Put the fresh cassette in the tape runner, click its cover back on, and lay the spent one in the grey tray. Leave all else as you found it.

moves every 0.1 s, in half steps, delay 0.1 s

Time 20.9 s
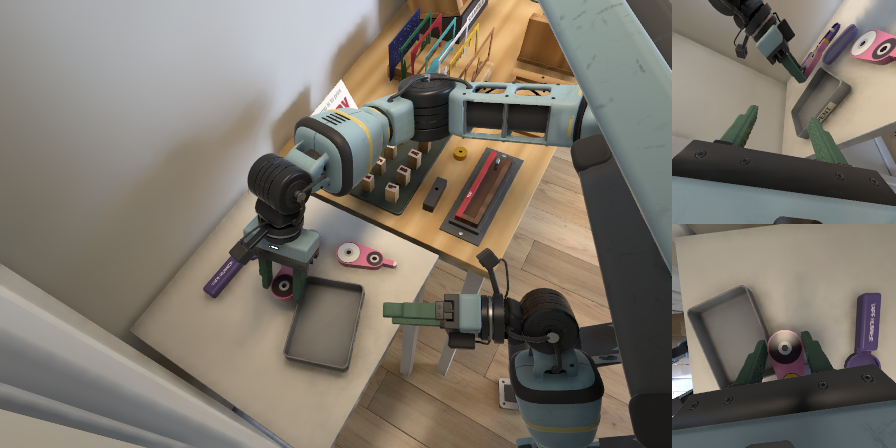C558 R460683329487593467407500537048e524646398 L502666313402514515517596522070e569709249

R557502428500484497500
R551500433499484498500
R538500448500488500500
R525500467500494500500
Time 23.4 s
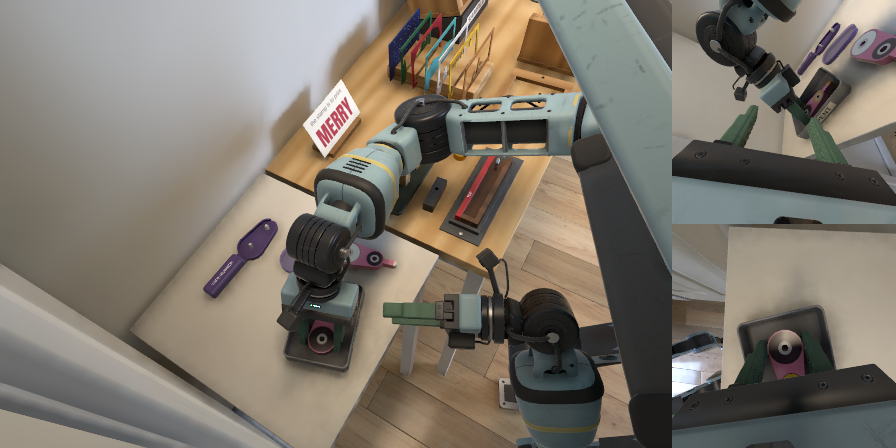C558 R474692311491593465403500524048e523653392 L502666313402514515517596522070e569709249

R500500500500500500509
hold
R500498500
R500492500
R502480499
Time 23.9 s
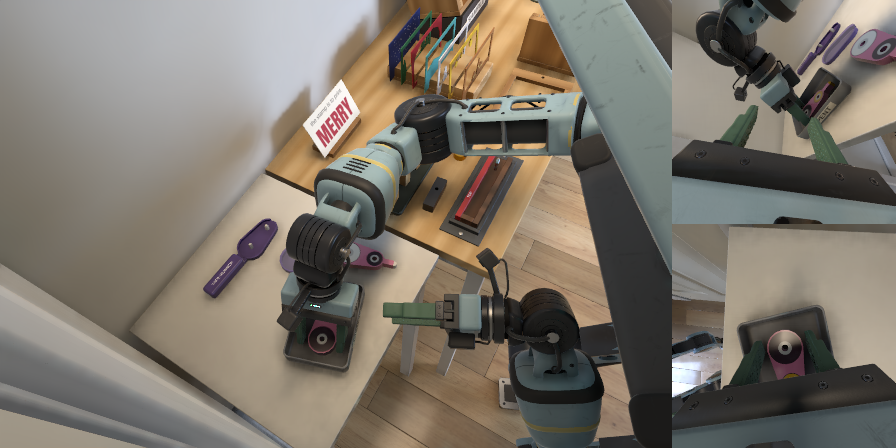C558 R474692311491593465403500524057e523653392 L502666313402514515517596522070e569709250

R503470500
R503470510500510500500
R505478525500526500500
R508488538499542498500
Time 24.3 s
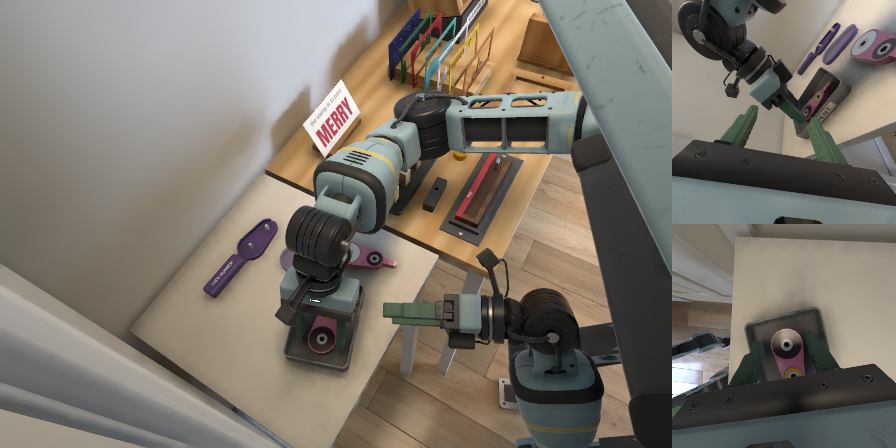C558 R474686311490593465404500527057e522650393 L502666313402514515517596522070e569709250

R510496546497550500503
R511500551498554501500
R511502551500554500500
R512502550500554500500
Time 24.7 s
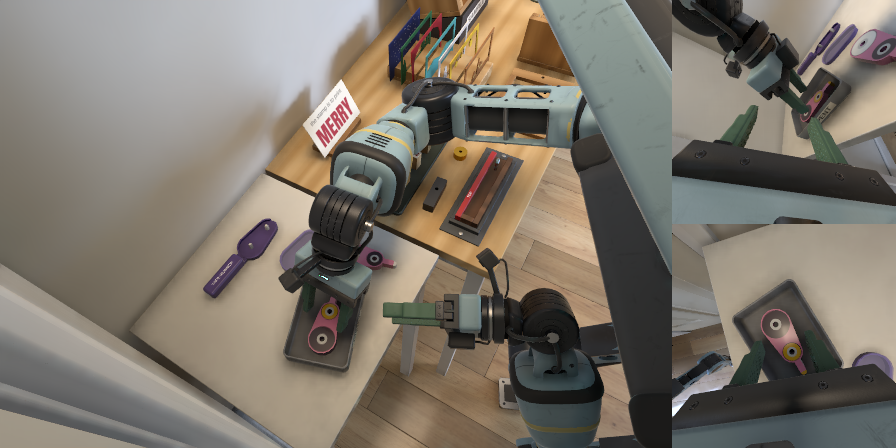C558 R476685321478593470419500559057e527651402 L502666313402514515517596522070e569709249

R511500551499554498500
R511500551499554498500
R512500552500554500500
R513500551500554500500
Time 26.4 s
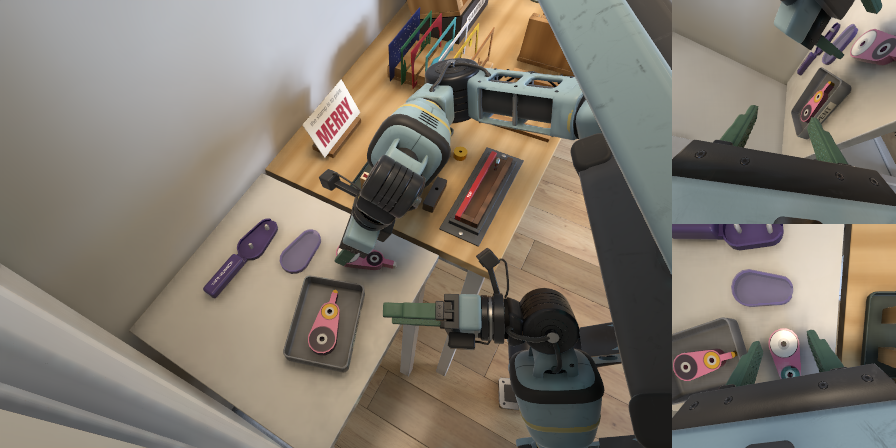C558 R485687355464593511531500595063e538654416 L502666313402514515517596522070e569709249

R495524497
R495528497502502499500
R499524498
R500516500500500500500
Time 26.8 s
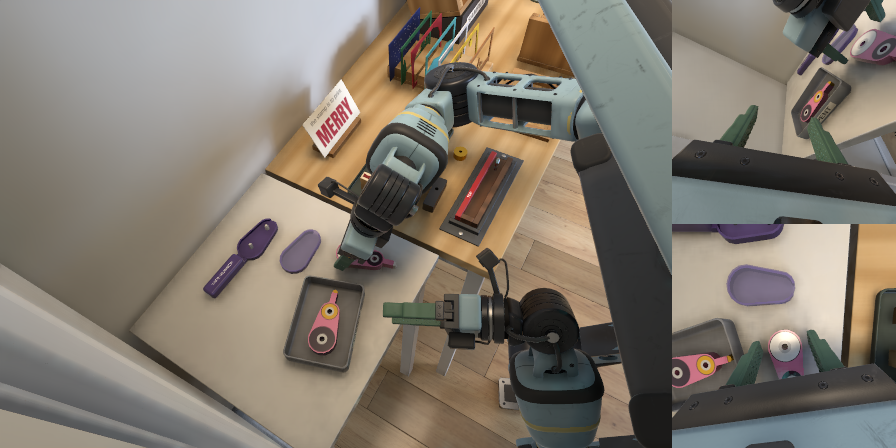C558 R485691354465593512531499595063e538656415 L502666313402514515517596522070e569709249

R500506500498500501480
hold
R500500500500500500500
hold
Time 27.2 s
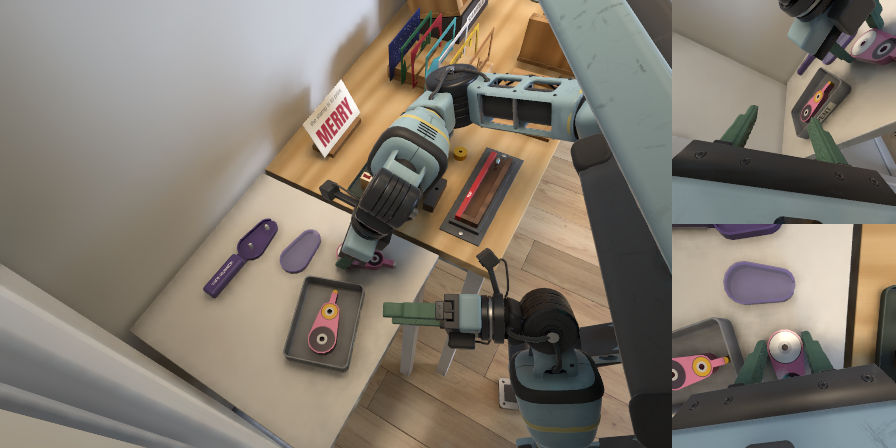C558 R485693354464593512531500595048e539657415 L502666313402514515517596522070e569709249

R500498500
R500486500500500500494
R497474500500498500500
R481462502502486499500
R463458505502470499500
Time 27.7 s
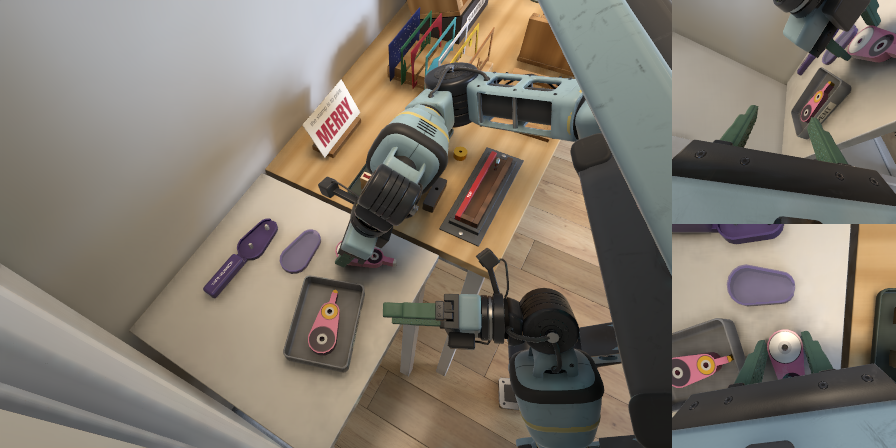C558 R484690354464593511531500595048e538656415 L502666313402514515517596522070e569709249

R444472507500456497500
R432490509502448496500
R428498510503444497500
R428500510502442499500
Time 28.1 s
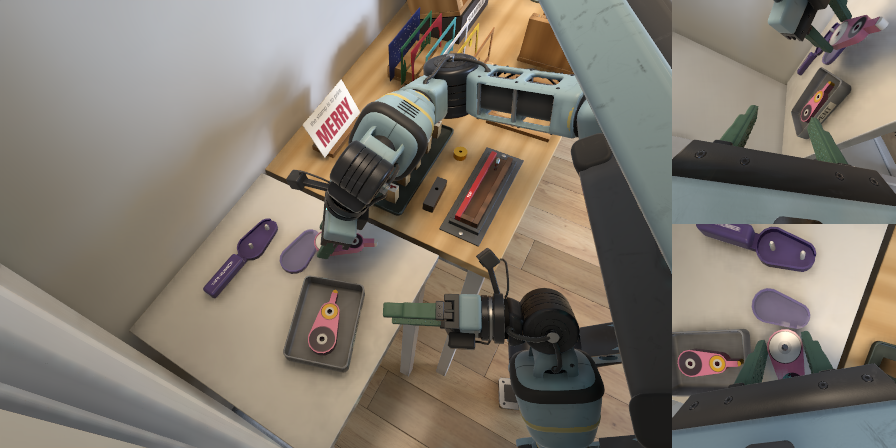C558 R473684356465594502501499600048e536651416 L502666313402514515517596522070e569709249

R428500510502442499500
R428500510502442499500
R429500509502442496500
R429500509503442497500
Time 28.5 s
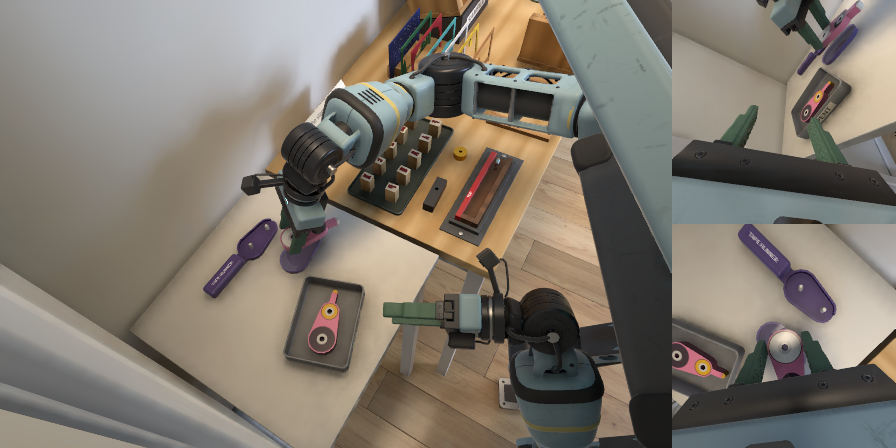C558 R458684358470595488458499591048e533648413 L502666313402514515517596522070e569709250

R431500510503444497500
R439500511503448497500
R455500508502460499500
R471502506502474499500
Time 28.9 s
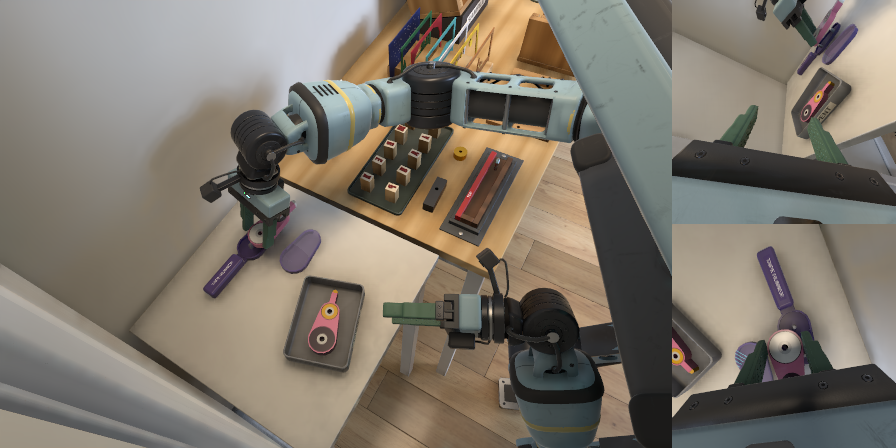C558 R443684360480596478425500566048e524643401 L502666313402514515517596522070e569709250

R486500501
hold
R500500500501500502500
hold
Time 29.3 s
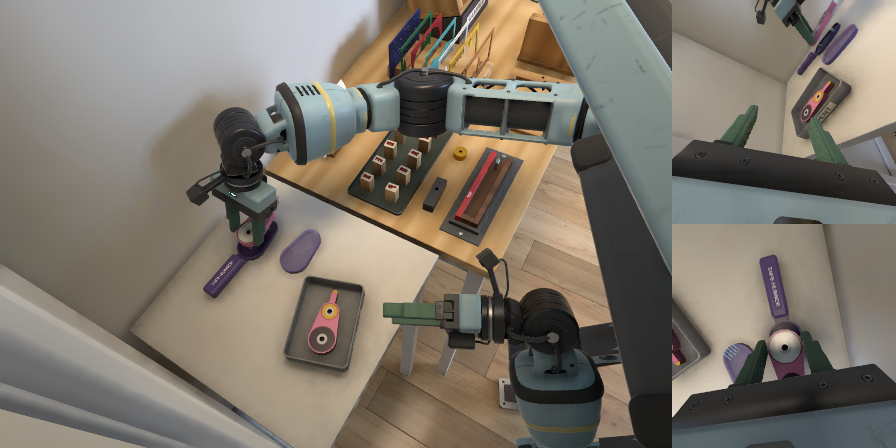C558 R439684361484596476418500557048e521641396 L502666313402514515517596522070e569709250

hold
R497504497
R496510495
R494514492
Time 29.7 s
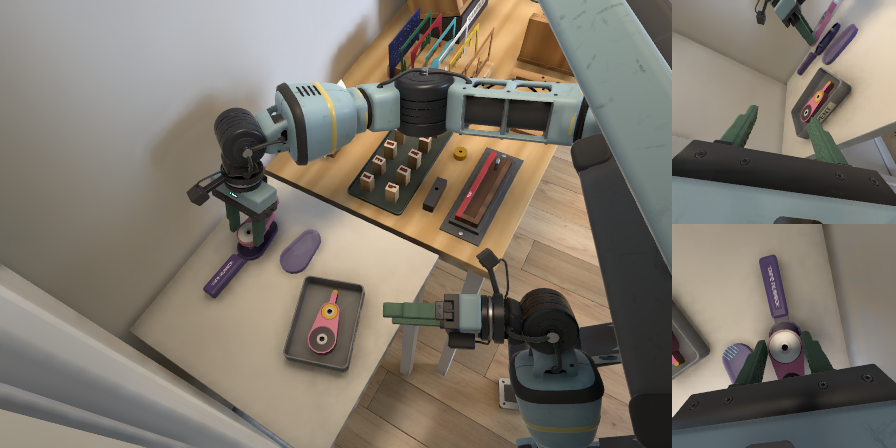C558 R439685361483596476418500557048e521641396 L502666313402514515517596522070e569709249

R494516492
R495516494
R499516498
R500516500
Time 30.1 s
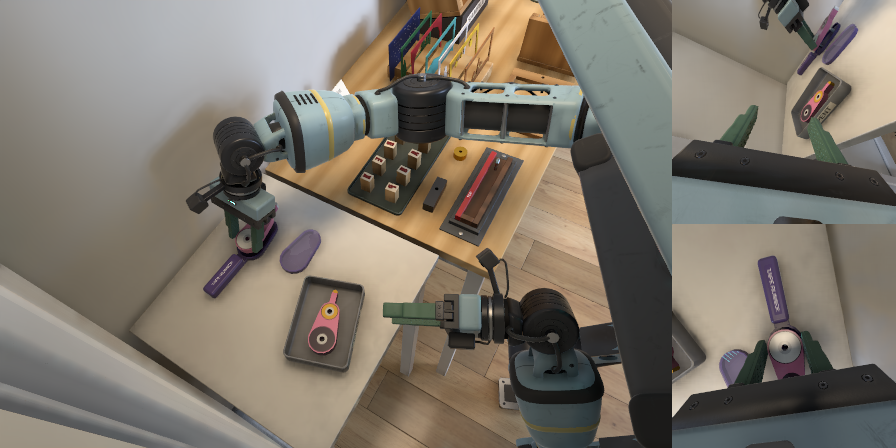C558 R438688359483596476418500557048e521642393 L502666313402514515517596522070e569709249

R501516502
R500512500497500500500
R499508498496500501500
R499504498492500506500
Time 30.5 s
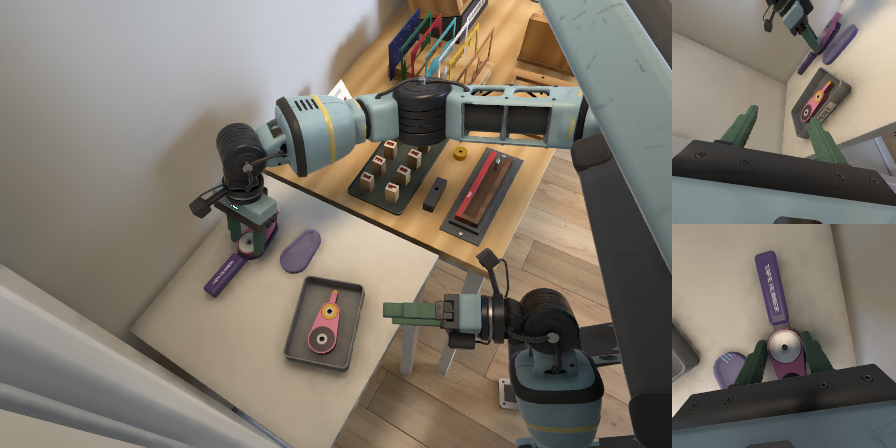C558 R438691359483596476418500557048e521644394 L502666313402514515517596522070e569709249

R500504500488500510500
hold
R500500500496500501500
hold
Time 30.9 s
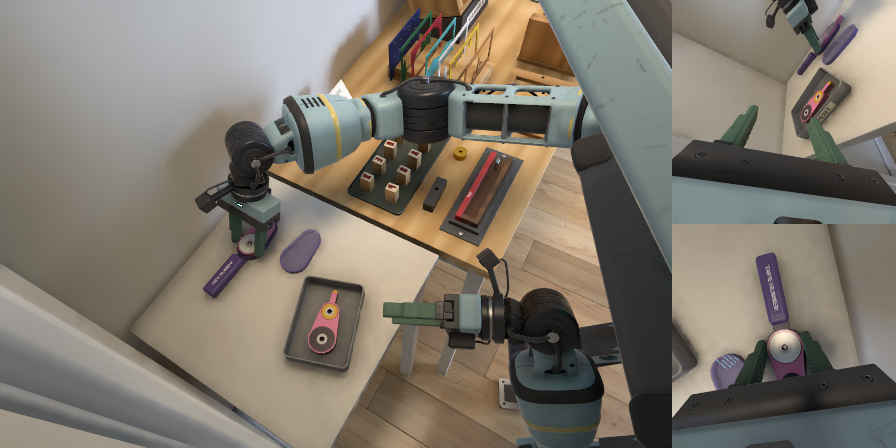C558 R438692360479593470418500557048e523646397 L502666314402514515517596522070e569709249

hold
R500500500500500500512
hold
hold
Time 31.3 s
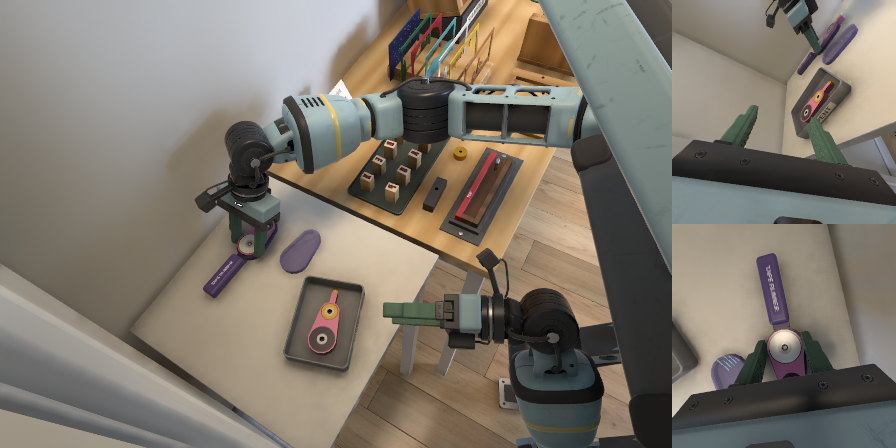C558 R438692359479593469418500557052e523646397 L502666313402514515517596522070e569709249

hold
R500498500
R500488500
R504476499
R520470496500500500503
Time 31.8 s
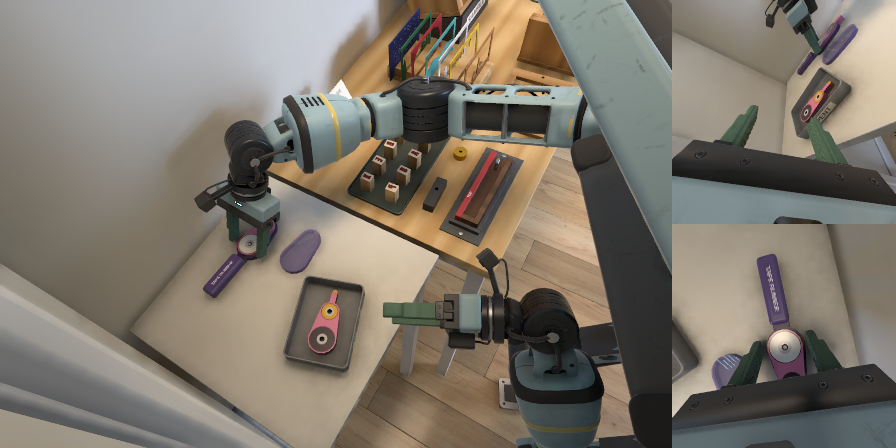C558 R438691359479593469418500557060e523646397 L502666313402514515517596522070e569709249

R542472494500502500506
R564484489502502499500
R580496487502500499503
R581504485502500499500
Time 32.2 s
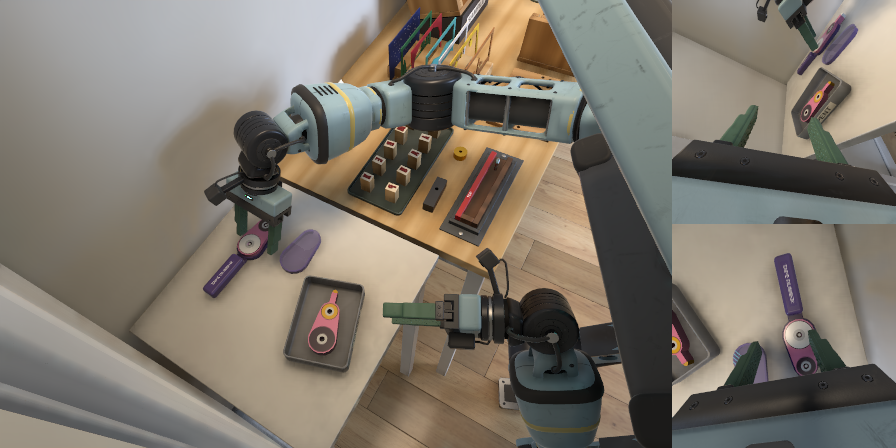C558 R446686358479593470418500558066e527646405 L502666313402514515517596522070e569709249

R570506487
R549510491
R527512496
R512510498
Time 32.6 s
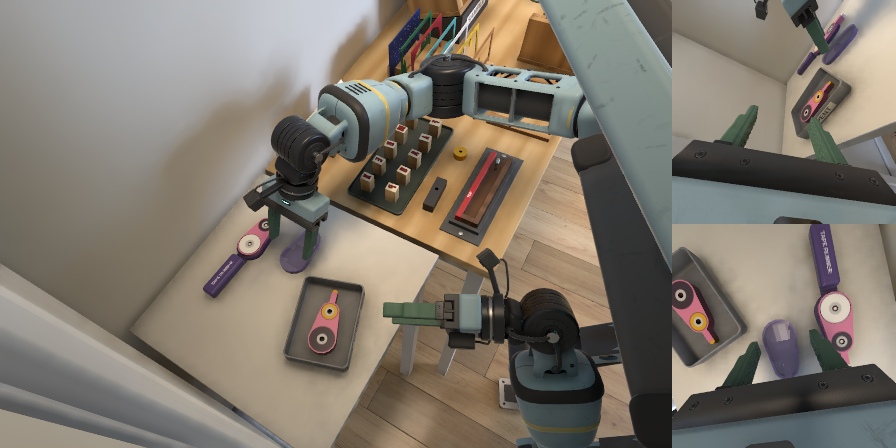C558 R461687355478593471418499558069e534649414 L502666313402514515517596522070e569709249

hold
hold
hold
R499514498502500499500
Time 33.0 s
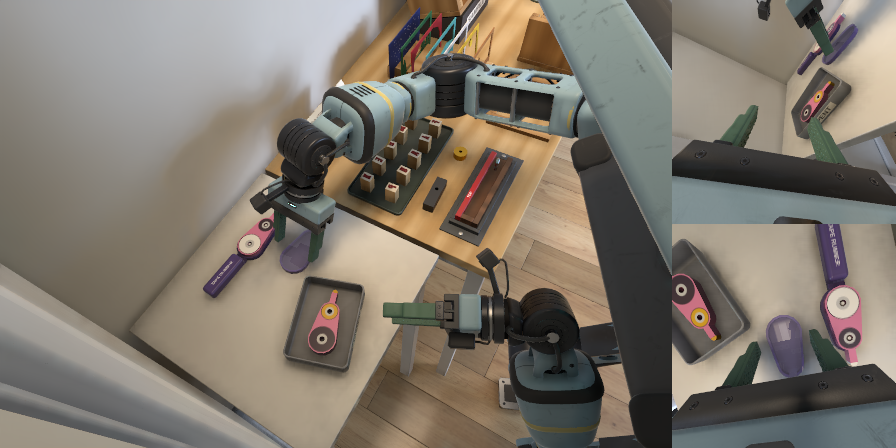C558 R462688355479593470418500558069e535650415 L502666313402514515517596522070e569709249

R497528500
R500532500
R500526500
R500516500
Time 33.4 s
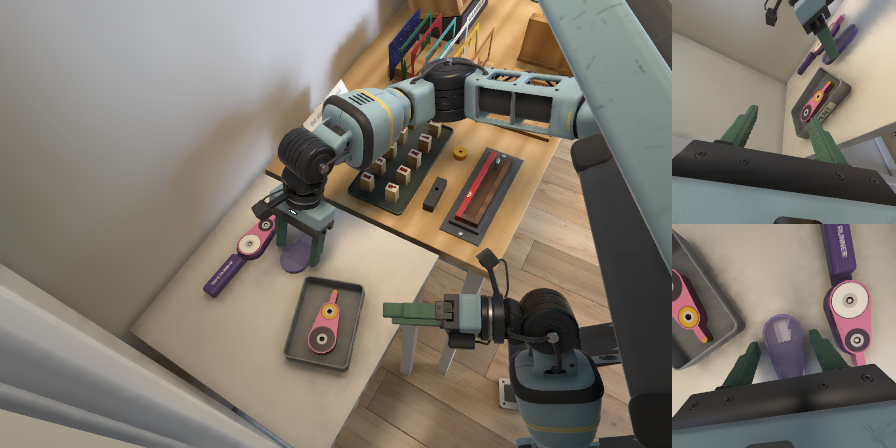C558 R462693355480594471418500558069e535652414 L502666313402514515517596522070e569709249

hold
hold
R500500500500500500472
hold
hold
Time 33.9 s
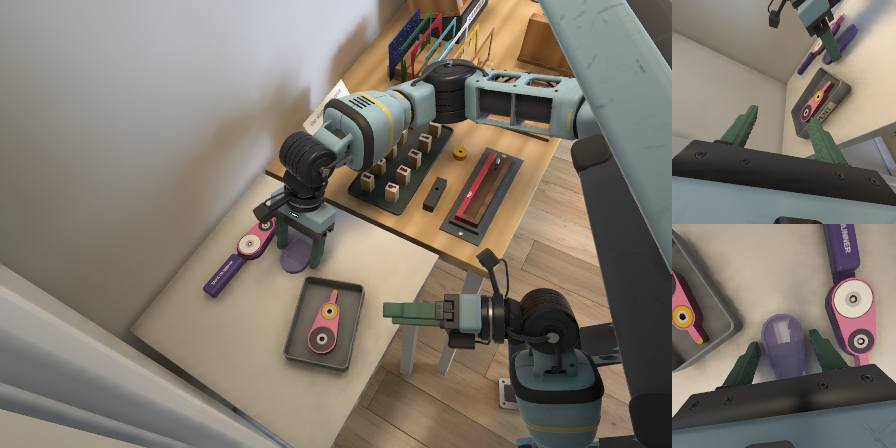C558 R462694354479593471418500558069e536653414 L502666313402514515517596522070e569709249

hold
R500498500
R500488500
R498474501
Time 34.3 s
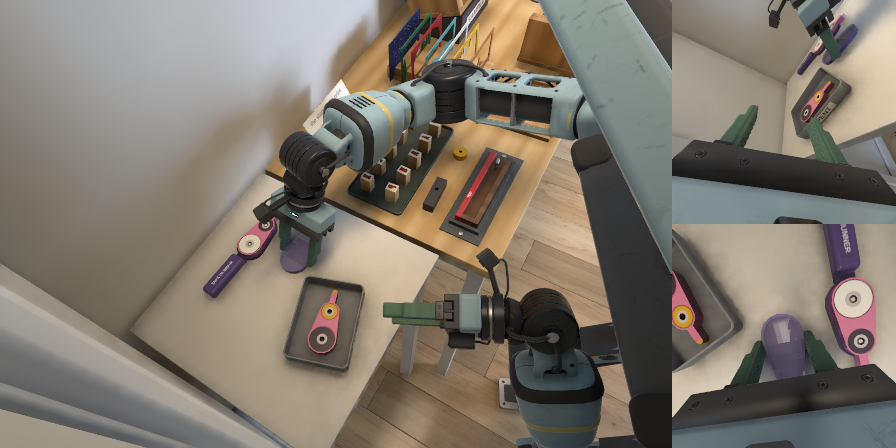C558 R462694355480594471418500558054e536653414 L502666313402514515517596522070e569709249

R488458507
R475452513497500503500
R451466522493500504500
R430486534491500505500
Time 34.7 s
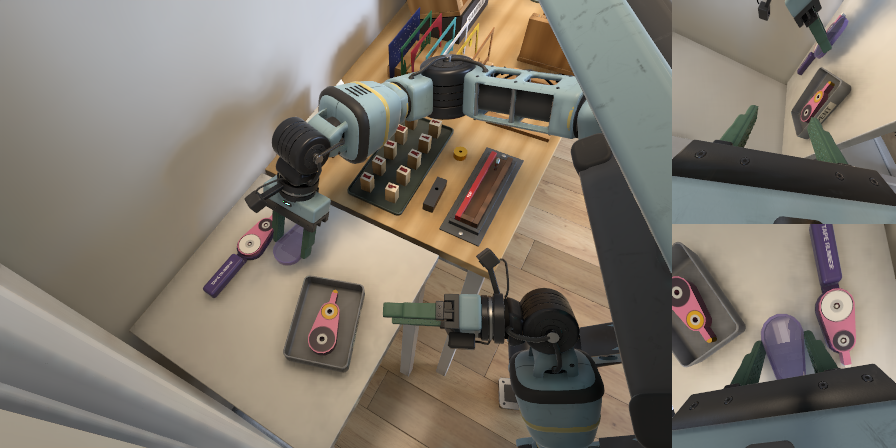C558 R459687356479593470418500558054e534649414 L502666313402514515517596522070e569709249

R425498535492498506500
R436502532494500508500
R455510521
R476514512497500503500
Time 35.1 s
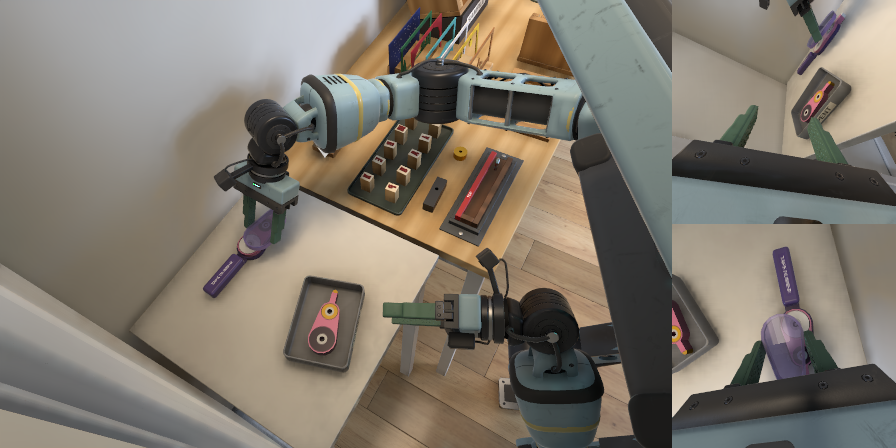C558 R445685363476590464418501557054e530647408 L502666313402514515517596522070e569709250

R489510506
R497504503
hold
hold
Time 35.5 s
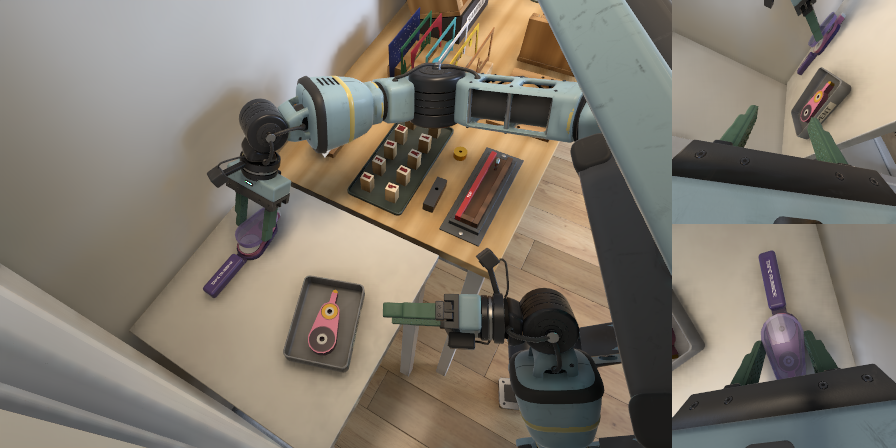C558 R441687365475589463418500557054e529648407 L502666313402514515517596522070e569709250

R500506497501500502500
R500512497
R500514497
R499512498498500501500
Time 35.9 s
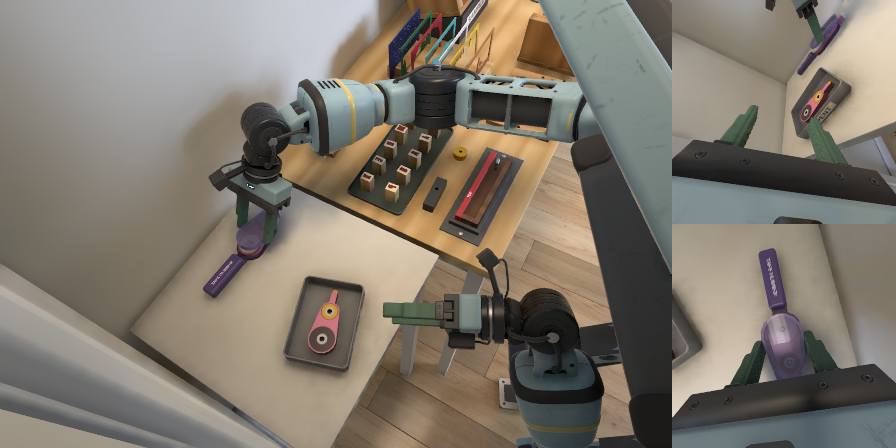C558 R441689364474589463418500557054e529648407 L502666313402514515517596522070e569709249

R496508495
R495502494
R495500491
R495500491502500499500
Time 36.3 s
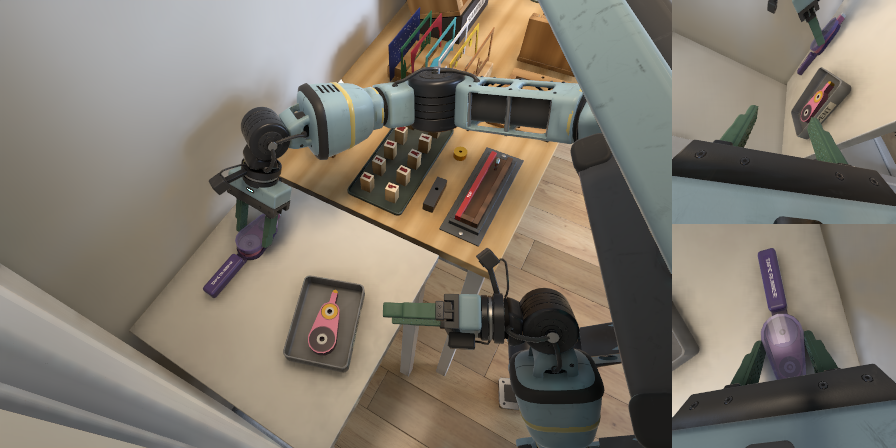C558 R441690363474589463418499557054e529649406 L502666313402514515517596522070e569709249

R496502495505500496500
R499506498508500494500
R499508498512500493500
R499508498512500493500
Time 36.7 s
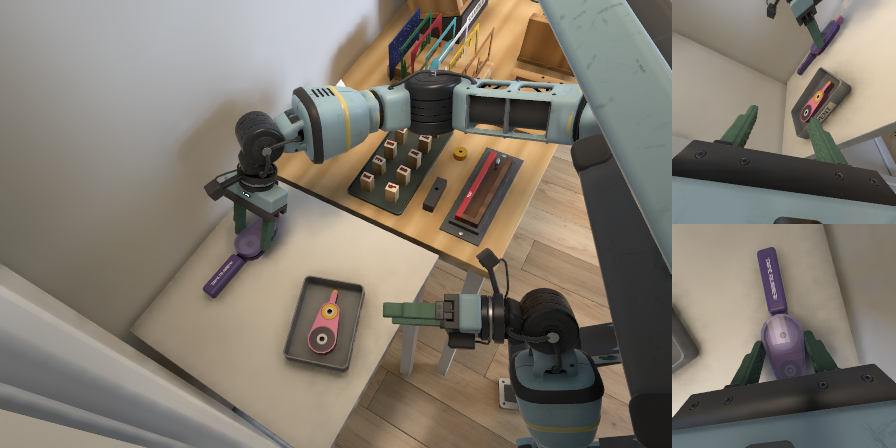C558 R440691362477591467418500557054e527648403 L502666313402514515517596522070e569709249

R500504500
hold
R501502502
hold
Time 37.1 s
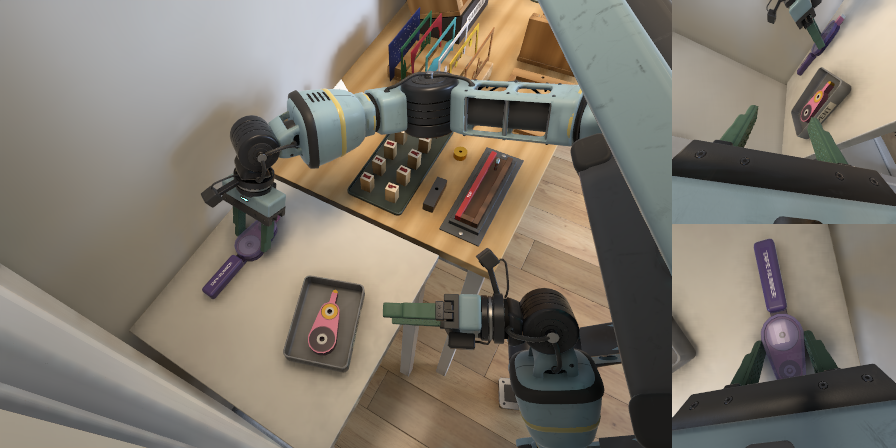C558 R440692362479593470418499557054e525647401 L502666313402514515517596522070e569709249

R500500500502500499500
hold
hold
R500506500
R500512500
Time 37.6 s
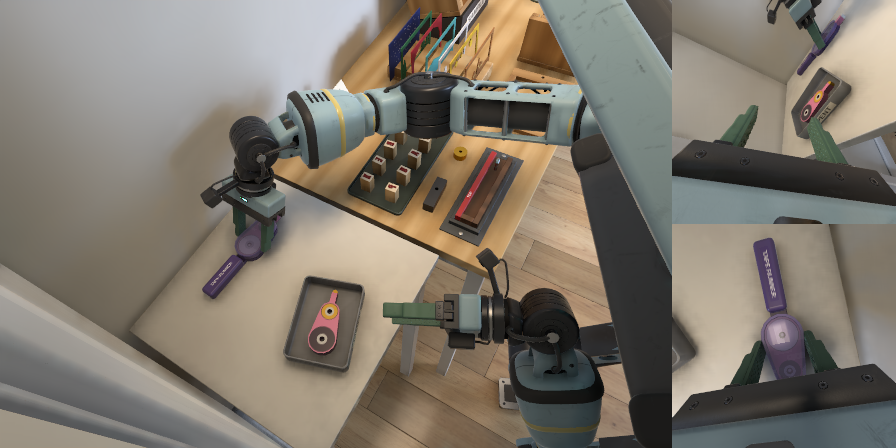C558 R440692362480594471418500557054e525647400 L502666313402514515517596522070e569709249

R500516500
R500522500
R500528500
R500530500
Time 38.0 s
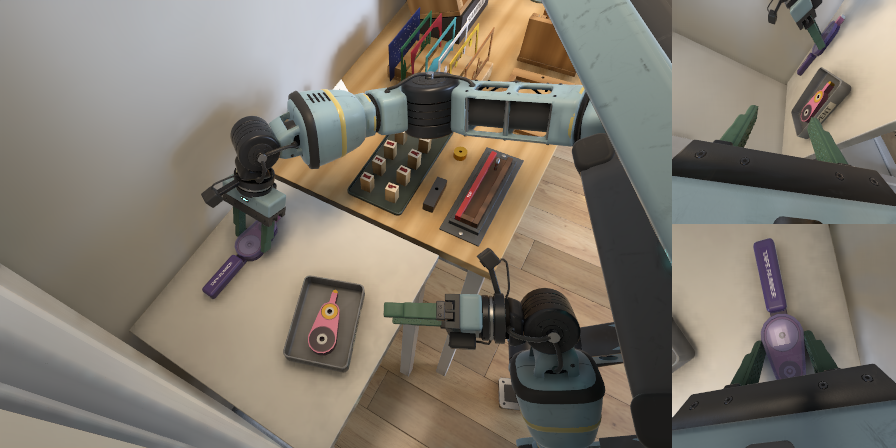C558 R440692362479593470418499557054e525647400 L502666313402514515517596522070e569709249

R500530500
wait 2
R500524500
R500516500
R500510500
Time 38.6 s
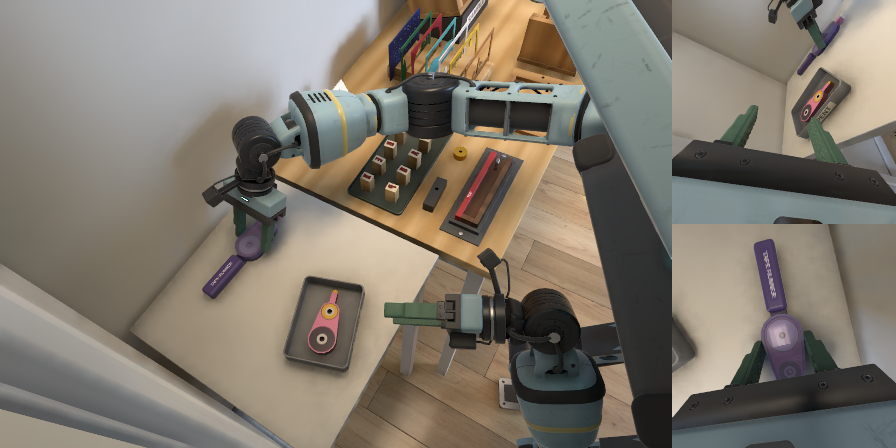C558 R440692362478593469418500557054e525647401 L503666313402514515517596522070e569709249

R500504500
R500502500
R500502500502500499515
R500502500500500500500
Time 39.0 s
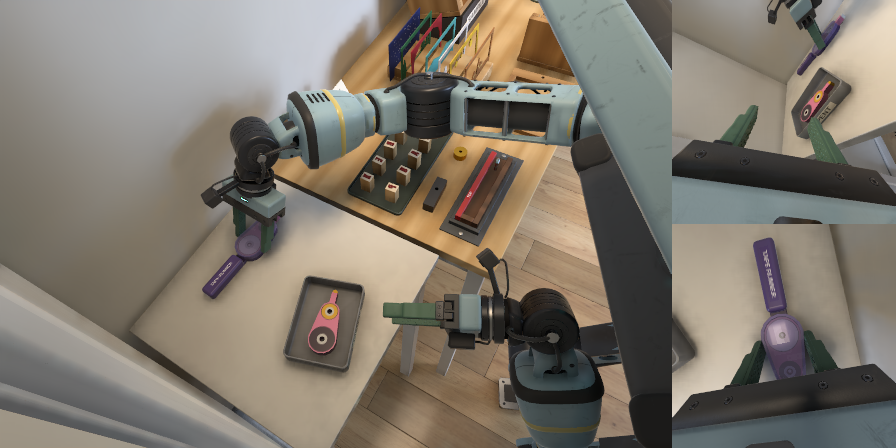C558 R440692362479593471418500557054e525647400 L502666313402514515517596522070e569709249

hold
hold
R500498500
R500488500
R500472500
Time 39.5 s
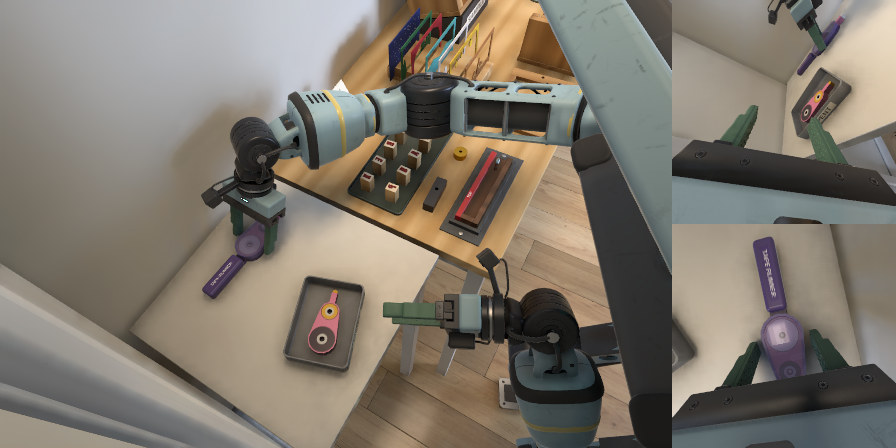C558 R440693362479593471418500557069e525647400 L502666313402514515517596522070e569709250

R503454500
R510442500500500500506
R533440499
R556444498500500500507
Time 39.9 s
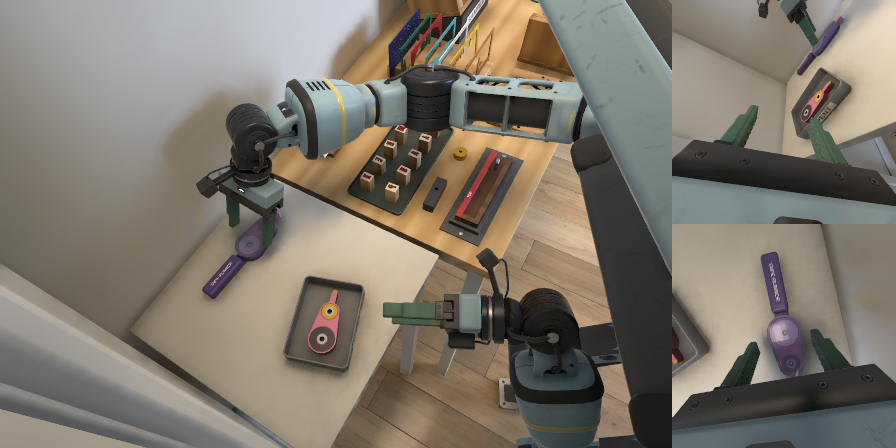C558 R441683362479593471418500557076e525643402 L502666313402514515517596522070e569709250

R572454500
R581464501500500500505
R580474499
R571478499
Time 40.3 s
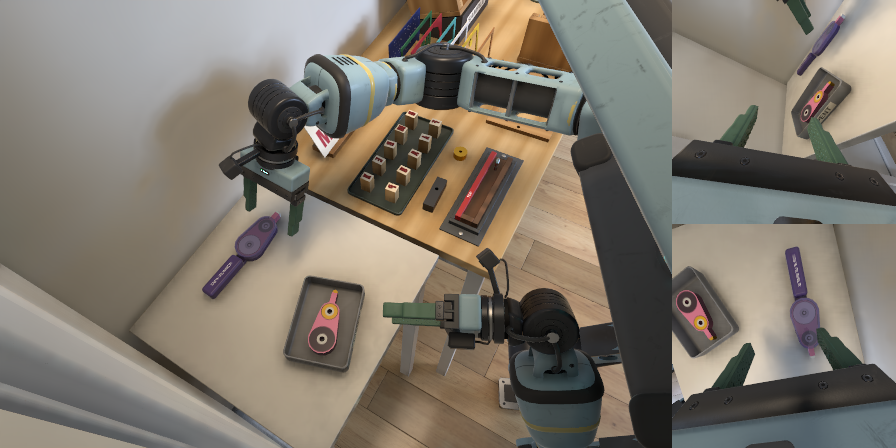C558 R455673362478593471418499557087e532642414 L502666313402514515517596522070e569709249

R554484500
R534490501
R517496499
R504500499500500497503
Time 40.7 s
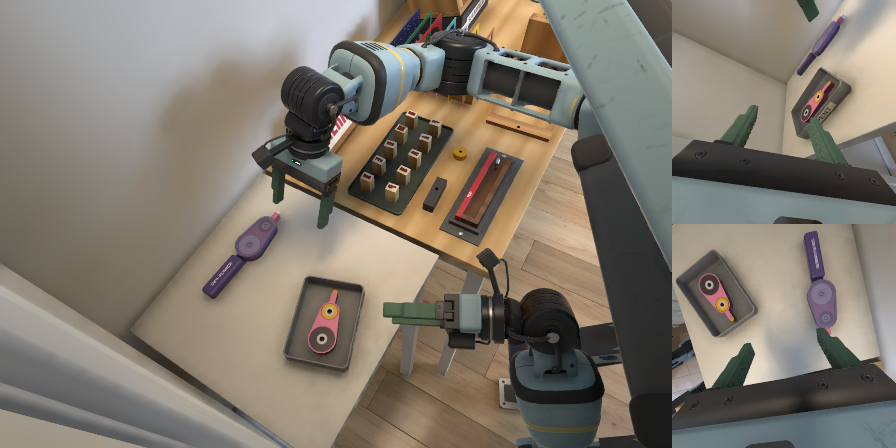C558 R467669362478593471418499557087e538642421 L502666313402514515517596522070e569709249

hold
hold
hold
hold
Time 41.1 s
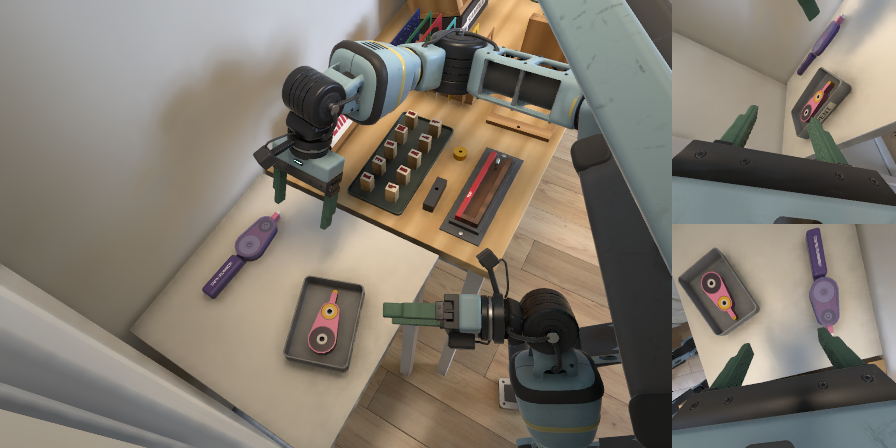C558 R468669362480594471418500557090e538642421 L502666313402514515517596522070e569709249

hold
hold
hold
hold
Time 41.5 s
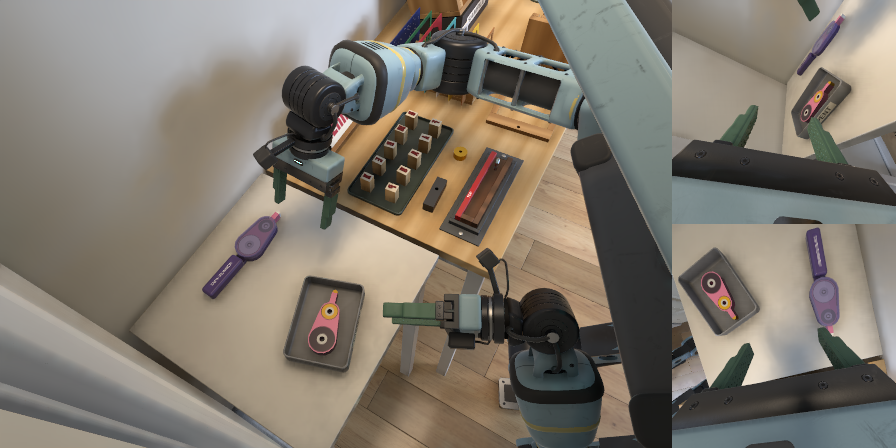C558 R468669362480594471418500557090e538642421 L502666313402514515517596522070e569709249

hold
hold
